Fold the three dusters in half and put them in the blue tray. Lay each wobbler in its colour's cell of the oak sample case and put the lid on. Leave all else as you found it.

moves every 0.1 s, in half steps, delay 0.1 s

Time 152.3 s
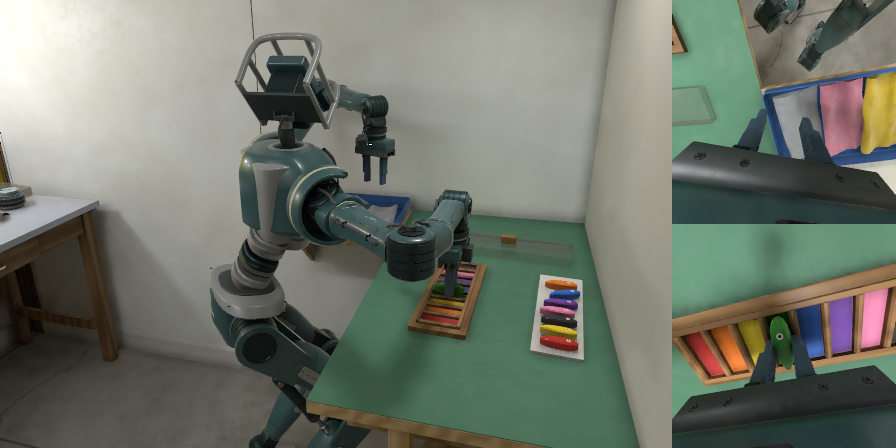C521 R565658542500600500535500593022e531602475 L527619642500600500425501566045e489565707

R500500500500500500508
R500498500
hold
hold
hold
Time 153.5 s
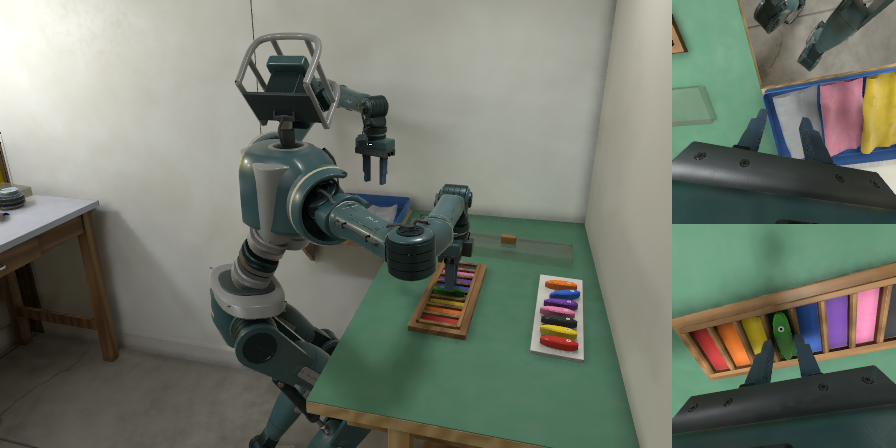C521 R565653542500600500535500593030e531601475 L527619642501600500425501566045e489565707

R551464505
R576478508
R593494508500498500500
R600500510e550466541
R602500509500498500500e549464546
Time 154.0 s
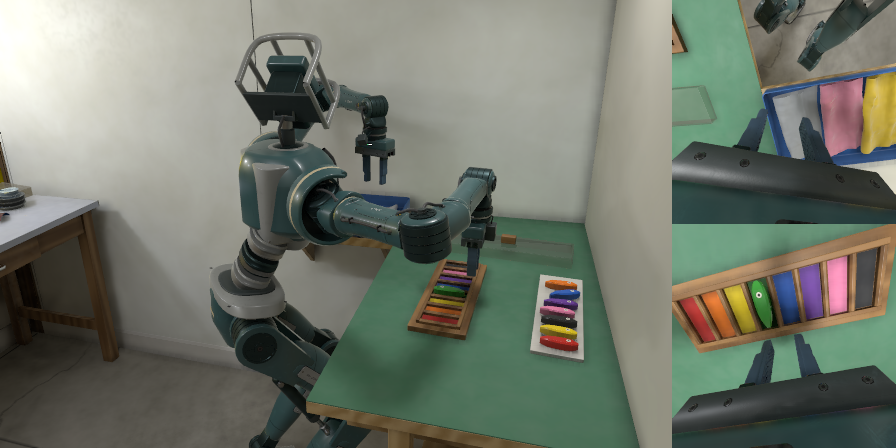C521 R580645544500600500535500594030e540595480 L527619642501600500425501566045e489565707

R602500509e548470548
R602502509499498498503e550478554
R602502511e550482558
R602502511500498500500e550488565
R602502509e551492573
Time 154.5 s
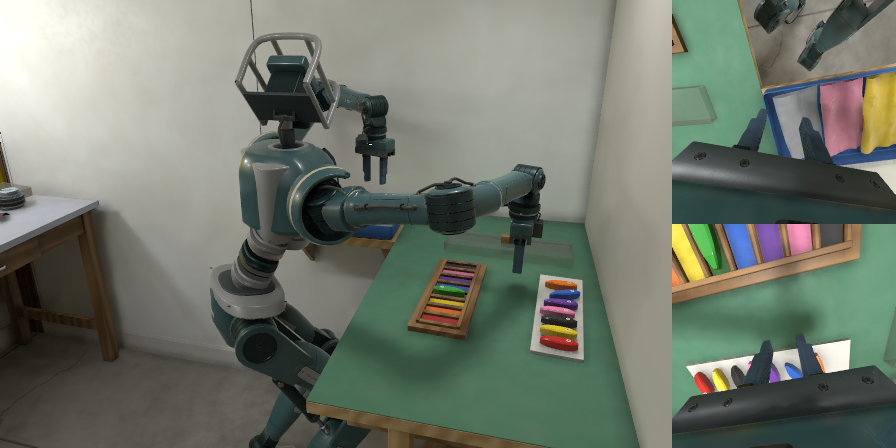C521 R610645547500600500534501594033e556587498 L527619642501600500425501566045e489565707

R601504507502498499500
R590510507
R573516507
R542522504
R515522501
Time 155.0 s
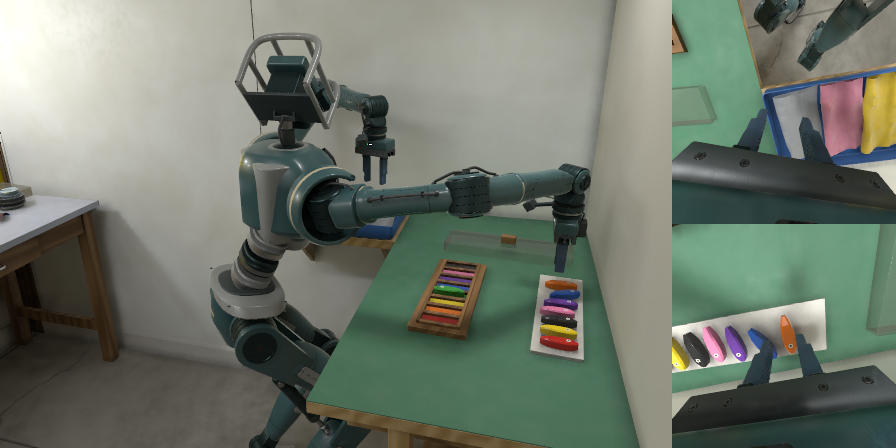C521 R632646549500600501533500595033e565588514 L527619642501600500425501566045e489565707

R503514497
hold
hold
hold
hold
R500504500
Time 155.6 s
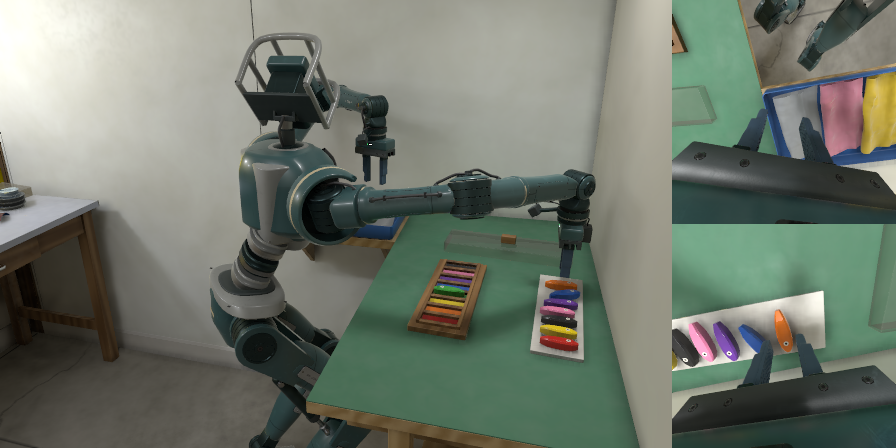C521 R634649549500600500533500595033e566590516 L527619642501600500425501566045e489565707

R500508500498498501500
R500512500
R500512500
R500512500
R498510501
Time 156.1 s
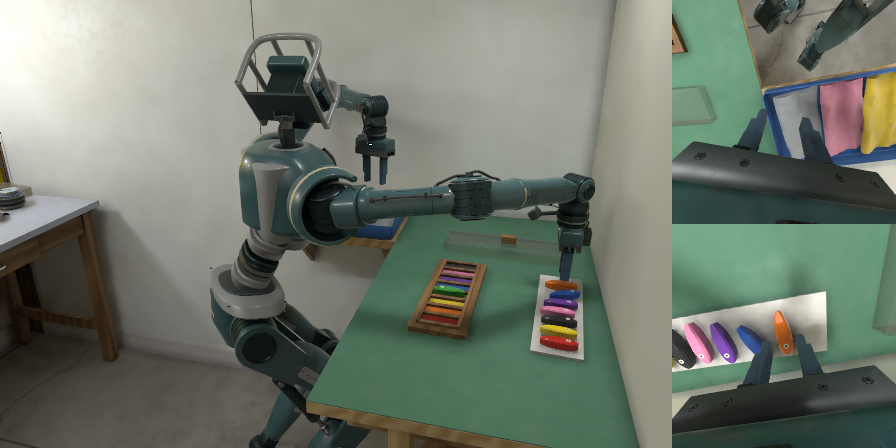C521 R634652549500600500532500595033e567591516 L527619642500600500425501566045e489565707

R498510501
R499512498500498500500
R501512497
R500512500
R501510502
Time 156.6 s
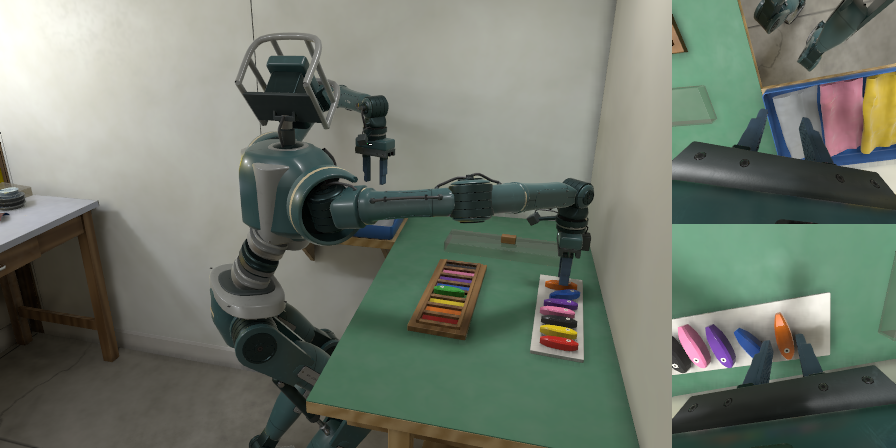C521 R634655549500600500531500595033e567592516 L527619642501600500425501566045e489565707

R500510500
R500510500
R500512500
R500512500
R500512500
